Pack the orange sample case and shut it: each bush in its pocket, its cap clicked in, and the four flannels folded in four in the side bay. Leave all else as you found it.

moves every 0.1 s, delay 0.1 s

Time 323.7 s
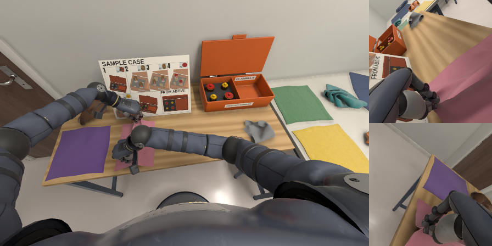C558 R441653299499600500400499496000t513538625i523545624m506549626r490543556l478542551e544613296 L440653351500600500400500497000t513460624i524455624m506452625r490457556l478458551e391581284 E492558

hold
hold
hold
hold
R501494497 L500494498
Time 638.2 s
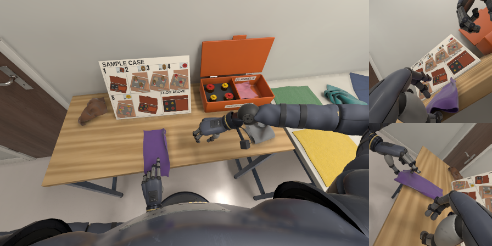C558 R523643318486599501401486504028t515525624i523568625m506569625r490540566l478539560e622568293 L472663290489557581507582443050t515481624i524397625m506435625r490460566l479461559e407622234 E492558

L500503498t500497500m500505500
L500503498t500503500m500505500
L500503498m500505500
Lm500505500
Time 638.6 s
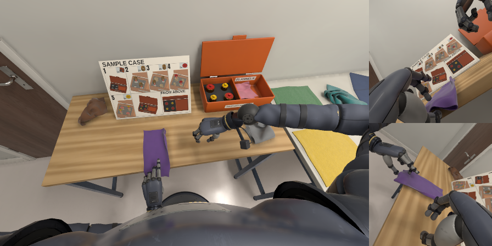C558 R523642318486599501401486504028t515525624i523568625m506569625r490540566l478539560e622568293 L472664289489557581507582443046t515480624i524397625m506441625r490460566l479461559e408622234 E492558

L500502498m500505500
L500503498m500505500
L500503498m500505500
L500502499m500505500
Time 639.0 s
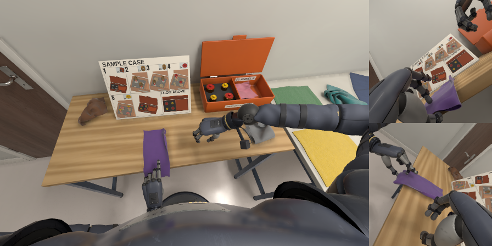C558 R523642318486599501401486504028t515525624i523568625m506569625r490540566l478539560e622568293 L473665288489557581507582443046t515483624i524397625m506447626r490460566l479461559e408622233 E492558

L500501499m500505500
L500501499t501488499i500506502m500505497r500500499l500500499
Lt502474494i499513503m499510493r500500497l501500497
Lt503464488i499520503m498514490
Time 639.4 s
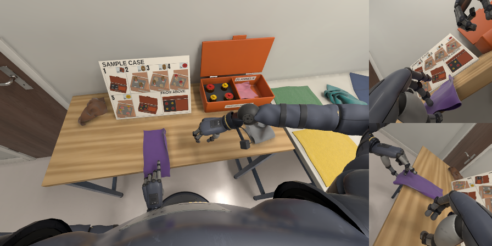C558 R523643318486599501401486504028t515525624i523568625m506569625r490540566l478539560e622568293 L473666288489557581507582443036t516478624i524399626m506454624r490460565l478461559e408622233 E492558

Li499517501m498512492r500500497
Lt501480492i500512500m499512494r500500497l501500498
Li500507499l500500498
Lt498490497i500505499r500500497l500500498
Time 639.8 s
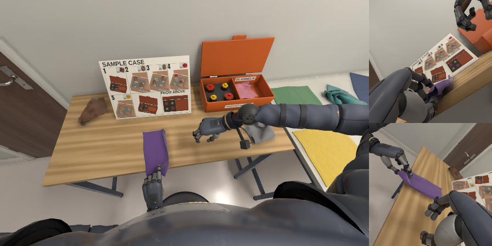C558 R523643318486599501401486504028t515525624i523568625m506569625r490540566l478539560e622568293 L473666288489557581507582443000t521453617i523420628m505462620r490460561l479461556e408622233 E492558

Lt498490496i500504498r500500497l500500498
Lt498483493i500511496l500499498
Lr500499497l500499498
Ll500499498
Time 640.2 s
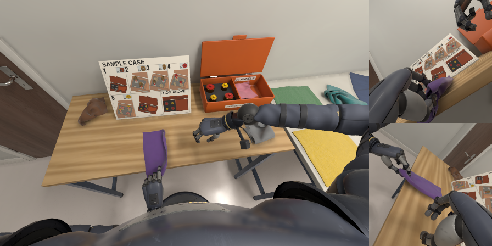C558 R523643318486599501401486504028t515525624i523568625m506569625r490540566l478539560e622568293 L473666288489557581507582443000t522445615i523429625m505465618r490460558l479460553e408622233 E492558

Lt497491496i500503499m499503498
Lr499499499l500499499
Lt497496498m500499500r499499500l500499500
Lt495511505i500502500m501485505r500500503l500501502
Lt494530509i500500501m502472507r500499506l501501504
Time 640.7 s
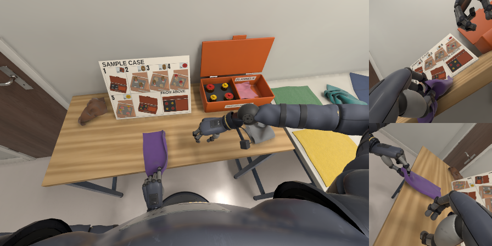C558 R523643318486599501401486504028t515525624i523568625m506569625r490540566l478539560e622568293 L473666288489557581507582443000t522442615i523428624m505464618r490458557l478459551e408622233 E492558

Lt493537509m501468507r500500506l501502507
Lt493536506i501498501m501472504r500500504
Lt497518501m500483500
Lt499505500m500493500r500500502l500500502
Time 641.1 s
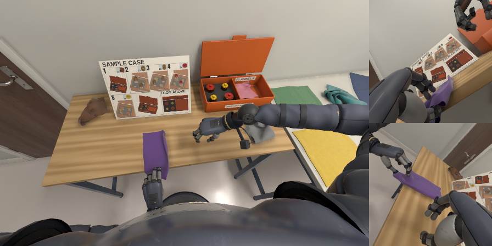C558 R523643318486599501401486504028t515525624i523568625m506569625r490540566l478539560e622568293 L473666288489557581507582443035t515479624i524428626m506431625r490459563l479461558e408622233 E492558

Lt500498500m500499500r500500502
hold
Lr500501501
hold
Lr500501501
L500499501
hold
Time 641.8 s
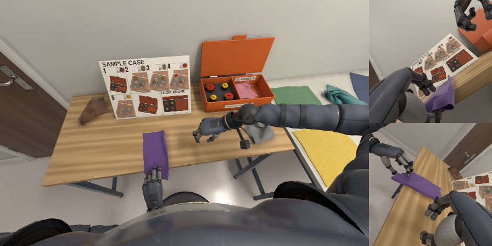C558 R523643318486599501401486504028t515525624i523568625m506569625r490540566l478539560e622568293 L473666288489557581507582443037t515479624i524427626m506427625r490460566l479461560e408622233 E492558

L500498501
L500497501e499500505
L500497502
L499498502
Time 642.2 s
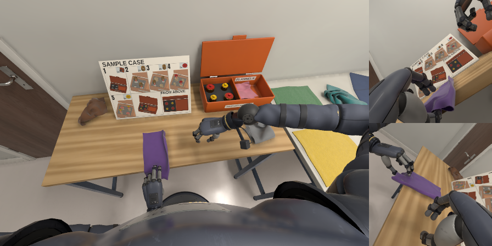C558 R523642318486599501401486504028t515525624i523568625m506569625r490540566l478539560e622568293 L473665289489557581507582443037t515479624i524427626m506427625r490460566l479461560e408622235 E492558

L499498501
L500498501
L500498501
L500498502
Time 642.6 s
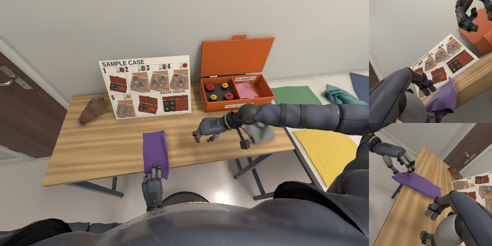C558 R523642318486599501401486504028t515525624i523568625m506569625r490540566l478539560e622568293 L472664289489557581507582443037t515479624i524427626m506427625r490460566l479461560e407622235 E492558

L500498502
L500497502
hold
hold
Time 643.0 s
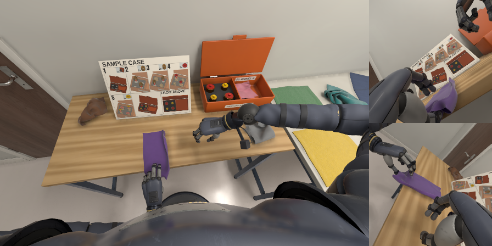C558 R523642318486599501401486504028t515525624i523568625m506569625r490540566l478539560e622568293 L472663290489557581507582443037t515479624i524427626m506427625r490460566l479461560e407621235 E492558

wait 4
L500501499t500495500i500506500m500504500
hold
L500502499i500507499m500504500
L500502499t500496500i500507499m500504500
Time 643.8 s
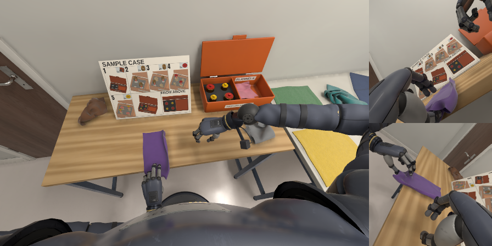C558 R523642318486599501401486504028t515525624i523568625m506569625r490540566l478539560e622568293 L472663290489557581507582443029t515475624i524433626m506431625r490460566l479461560e407622235 E492558

L500502498t500496500i500506500m500504500
L500502498t500496500m500504500
L500502498t500496500i500504500m500504500
Lt500496500i500505500m500504500
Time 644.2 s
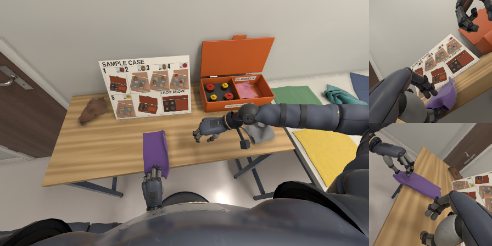C558 R523642318486599501401486504028t515525624i523568625m506569625r490540566l478539560e622568293 L472664289489557581507582443019t515471624i524439626m506435625r490460566l479461560e407622234 E492558

L500502499t500496500i500505500m500504500
L500502498t500495500i499505500m500504500
L500502498t500495500i499506500m500504500
L500502499t500495500i500506500m500505500
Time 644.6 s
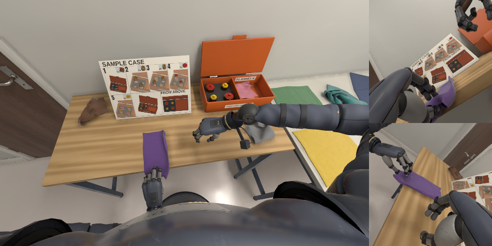C558 R523642318486599501401486504028t515525624i523568625m506569625r490540566l478539560e622568293 L472665288489557581507582443009t515466624i524445626m506440625r490460566l479461560e408622234 E492558

Lt500495500i500506499m500505500
Lt500495500i500506499m500505500
Lt500495500m500505500
Lt500494500m500505500
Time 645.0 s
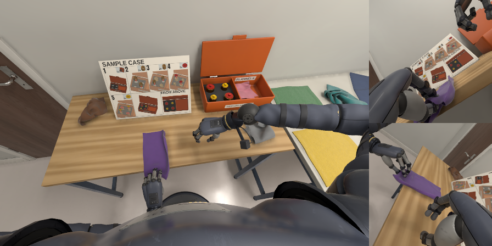C558 R523642318486599501401486504028t515525624i523568625m506569625r490540566l478539560e622568293 L472665288489557581507582443000t515462625i525450626m506446625r490460566l479461560e408622234 E492558

Lt500492499m500505500
L500500499t500492499m500505500
Lt501488496i498505498m500504498
Lt503471488i495513495m499512493r500500497l500500498
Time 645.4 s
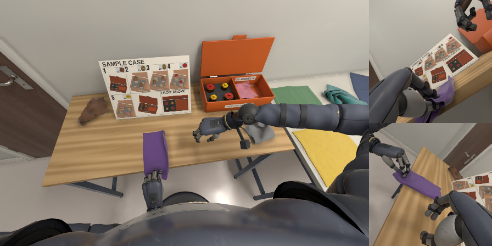C558 R523642318486599501401486504028t515525624i523568625m506569625r490540566l478539560e622568293 L472665288489557581507582443000t514461626i525450626m507449627r490460566l479461560e408622234 E492558

Lt506457476i492520490m498519487l501500497
Lt507454472i492523488m496521486r500500497
Lt507455473r500500497l501499497
Lr500500497
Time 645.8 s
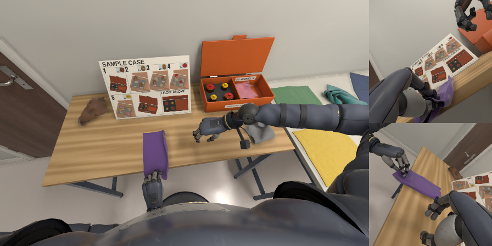C558 R523642318486599501401486504028t515525624i523568625m506569625r490540566l478539560e622568293 L473665288489557581507582443000t514458625i525450626m506451625r490460563l479461557e408622234 E492558

Ll500500498
Lr500500497l500500498
L500495503497500499500l500500498
L500488506493499498500r500499497l500499498
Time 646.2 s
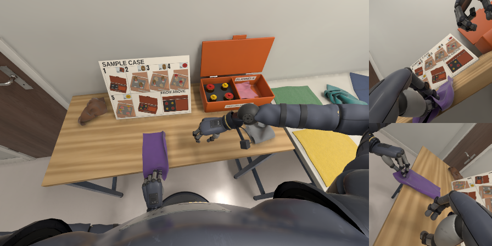C558 R523642318486599501401486504028t515525624i523568625m506569625r490540566l478539560e622568293 L473665288489558581507582443000t514458625i524450626m506452624r490460560l479460554e407622234 E492558

L498483509490498498500l500499498
L498481511487498498500
L498480513486498498500r500499499
L498480514485499498500l500499499
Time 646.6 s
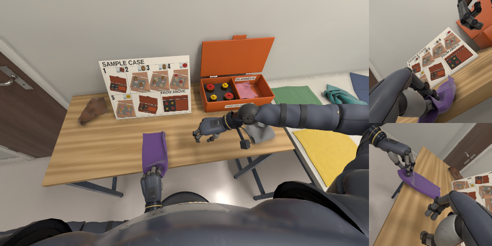C558 R523642318486599501401486504028t515525624i523568625m506569625r490540566l478539560e622568293 L472659292489571570511571430000t514458625i524450626m506452624r490459557l479459552e402619235 E492558

L498482514485499497500t507457474r499499499e490493511
L498485514485500497500r499499499
L497487514484500497500
L497487514484500497500r500499499
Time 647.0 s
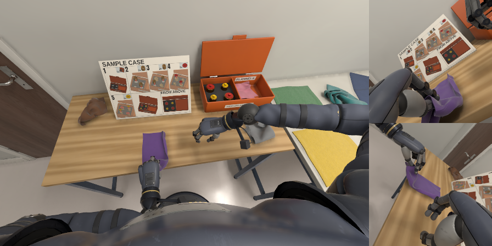C558 R523642318486599501401486504028t515525624i523568625m506569625r490540566l478539560e622568293 L471652297491585552514553416000t514457625i524450626m506452625r490458556l478458551e399616240 E492558

L498488514484500497500
L498490515485500498500
L497493516485500498500e499495520
L497494517484500497500e499494521
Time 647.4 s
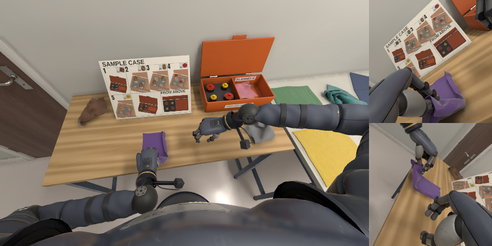C558 R523642318486599501401486504028t515525624i523568625m506569625r490540566l478539560e622568293 L470648303494595531516532407000t514457625i524450626m506451625r490457556l478458551e398614246 E492558

L497495517484500497500e500494521
L497496517484500497500e501494520
L497497517484500497500e502494520
L497498517484500497500
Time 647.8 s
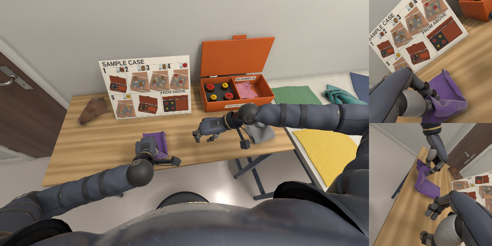C558 R523642318486599501401486504028t515525624i523568625m506569625r490540566l478539560e622568293 L469646309499600508517509402000t514457625i524450626m506451625r490457556l478458551e398612255 E492558

L497501517484500498500
L497502517484500498500
L497503518485500497500
L497504518485500497500
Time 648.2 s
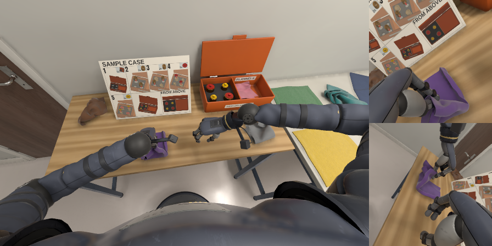C558 R523642318486599501401486504028t515525624i523568625m506569625r490540566l478539560e622568293 L468647316502599485517485403000t514457625i524450626m506451625r490457556l478458551e400610263 E492558

L497506517484500497500
L497507517484500497500
L497509516485500497500
L497511515485500497500i492523488
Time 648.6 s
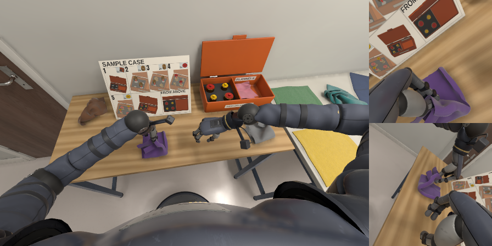C558 R523642318486599501401486504028t515525624i523568625m506569625r490540566l478539560e622568293 L467649322506593463516462409000t514457625i524450626m506451625r490457556l478458551e404608270 E492558

L497512515484500498500
L497512515484500498500
L498514514485500497500
L498515513485500497500
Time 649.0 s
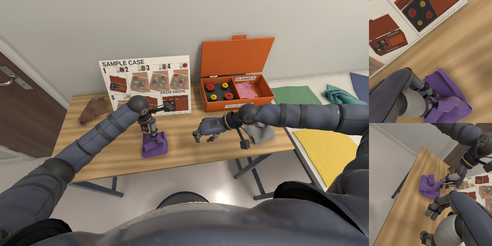C558 R523642318486599501401486504028t515525624i523568625m506569625r490540566l478539560e622568293 L466654328510581442514441420000t514456624i525450626m506451625r490457556l478458551e411607277 E492558

L498514511486500498500
L498513509488500498500
L499509505493499499500
hold
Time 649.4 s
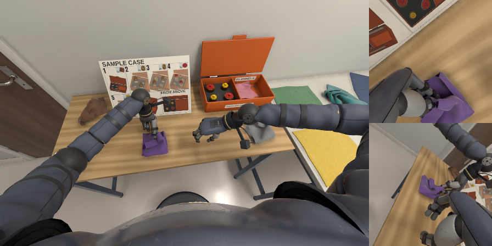C558 R523642318486599501401486504028t515525624i523568625m506569625r490540566l478539560e622568293 L465660331512567427511426433000t514456624i525450626m506451626r490457556l478458551e417606283 E492558

L500500500500500500500
hold
hold
hold
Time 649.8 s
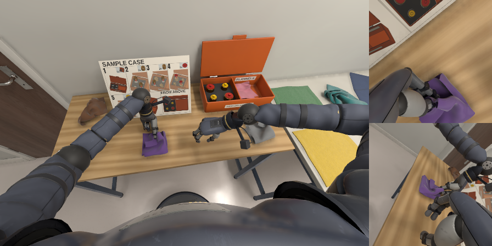C558 R523642318486599501401486504028t515525624i523568625m506569625r490540566l478539560e622568293 L465660332513567427511426434000t514456624i525450626m506451626r490457556l478458551e418606283 E492558

hold
hold
L499500501t506463478i493520490m498516488r500500501
Lt503484491i498503498m499502495r500501504l501502502
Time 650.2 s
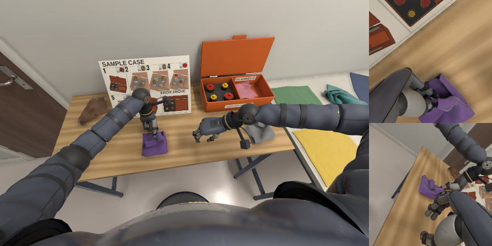C558 R523642318486599501401486504028t515525624i523568625m506569625r490540566l478539560e622568293 L465660332513567427511426434000t514456624i525450626m506450626r490457556l478458551e418606283 E492558

L500499502t501509499i499489500m500485501r500502508l500501504
L500499502t501519501i500484501m500482501r500501506l500502505
L500499502t501523501i500481500m501483501l500501504
L500499502t500516501i499489499m500491499r500500502l500500502
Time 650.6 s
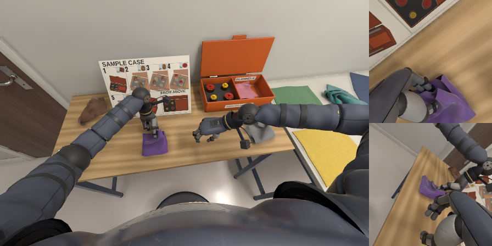C558 R523642318486599501401486504028t515525624i523568625m506569625r490540566l478539560e622568293 L465660332513567427511426434021t515470624i525434627m506434626r490459563l478461556e418605284 E492558

L499499502t500505500i499497498m500497499r500500502l501500502
L499499502i499502499r500500502
Lt500498500m500499501r500500502l500500502
L500500501r500501501l500500502
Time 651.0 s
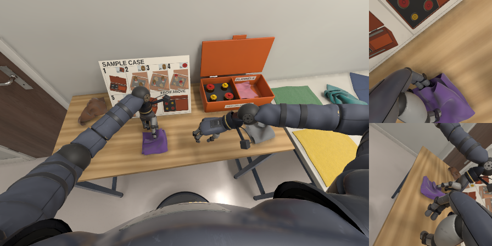C558 R523642318486599501401486504028t515525624i523568625m506569625r490540566l478539560e622568293 L465659333513567427511426434029t515475624i523431625m506431625r490459565l479461558e418605284 E492558

L500500501r500501501
hold
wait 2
L499496505502500500500
L497492510504500501500
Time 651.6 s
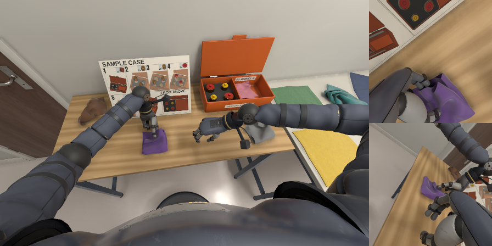C558 R523642318486599501401486504028t515525624i523568625m506569625r490540566l478539560e622568293 L465659334513567427511426434028t515475624i523432625m506431625r490460566l478461560e418604285 E492558

L495488512507500502500m500501500e492492503
L494486511510501502500m500501500
L492484507514502502500
L491484502516502502500
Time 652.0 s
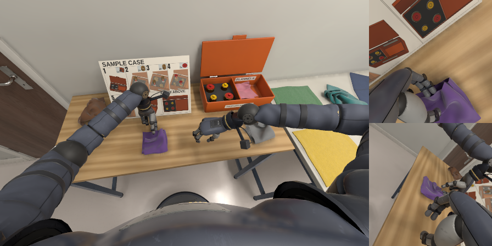C558 R523642318486599501401486504028t515525624i523568625m506569625r490540566l478539560e622568293 L463654339510576436512435425028t515475624i523432625m506432625r490460566l478461560e413602284 E492558

L489485497516502502500
L488486495516503502500
L485489490516503502500
L483491487515504501500
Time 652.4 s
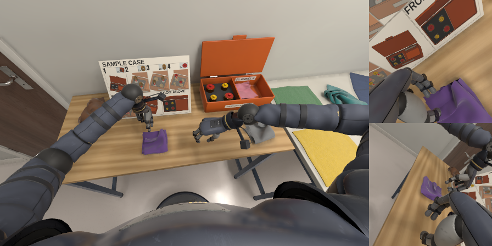C558 R523642318486599501401486504028t515525624i523568625m506569625r490540566l478539560e622568293 L458649339505590456511455411028t515475624i523432625m506432625r490460566l478461560e403602276 E492558

L481493484514505500500
L481493483513505501500
L481494483513504501500
L482494484513504501500
